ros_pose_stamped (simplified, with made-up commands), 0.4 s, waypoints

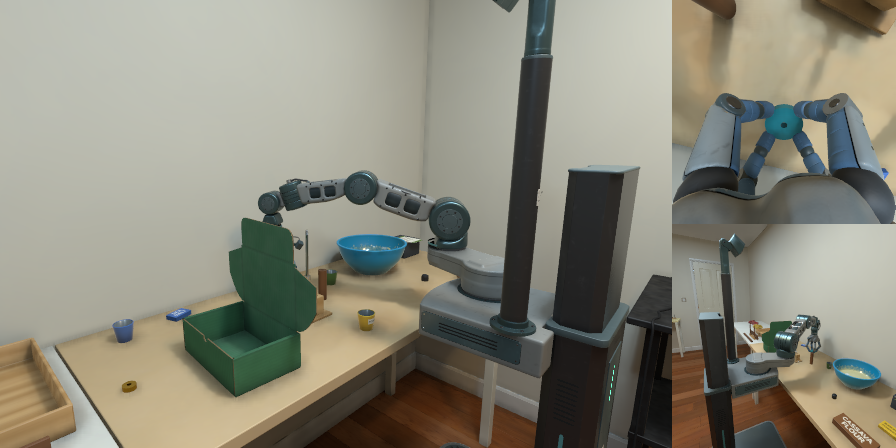R 670 227 64, 0 0 -100, 42 91 0, 42, tips 0 -30 156, 30 0 156, 0 31 156, -31 0 157. Base. Camera -332 977 504, 68 -71 -20, -72 -69 0
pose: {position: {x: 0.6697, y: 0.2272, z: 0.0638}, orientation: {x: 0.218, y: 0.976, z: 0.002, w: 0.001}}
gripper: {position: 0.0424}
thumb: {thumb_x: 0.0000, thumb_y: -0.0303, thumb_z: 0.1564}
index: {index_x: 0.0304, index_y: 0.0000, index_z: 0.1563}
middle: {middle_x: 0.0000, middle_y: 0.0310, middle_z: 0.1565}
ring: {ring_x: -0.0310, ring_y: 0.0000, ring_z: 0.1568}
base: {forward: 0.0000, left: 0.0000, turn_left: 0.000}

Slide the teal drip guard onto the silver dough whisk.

pose: {position: {x: 0.6699, y: 0.2274, z: 0.0665}, orientation: {x: 0.217, y: 0.976, z: 0.001, w: 0.000}}
gripper: {position: 0.0272}
thumb: {thumb_x: 0.0000, thumb_y: -0.0189, thumb_z: 0.1520}
index: {index_x: 0.0134, index_y: 0.0000, index_z: 0.1493}
middle: {middle_x: 0.0000, middle_y: 0.0125, middle_z: 0.1490}
ring: {ring_x: -0.0130, ring_y: 0.0000, ring_z: 0.1488}
base: {forward: 0.0001, left: 0.0000, turn_left: 0.000}
